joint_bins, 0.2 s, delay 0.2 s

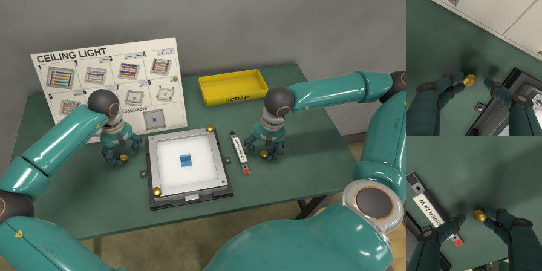R joints 119 85 -77 133 -78 85 21, 396 -206 26, -1 -1 -100, -58 -82 1, 33, tips 0 -24 146, 12 27 147, -12 25 147. L joints 117 67 -74 95 -83 91 -24, 561 191 28, 0 0 -100, 19 -98 0, 35, tips 0 26 146, 12 -26 147, -12 -25 147. Torso joints 312. Base. Camera 65 158 738, 53 -25 -81, -41 -91 1

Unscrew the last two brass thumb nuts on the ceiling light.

141 126 134 119 143 141 168 68 128 128 128 128 126 128 128 127 128 134 130 138 133 135 141 66 68 128 128 128 128 130 128 128 130 128 128 128 128 128
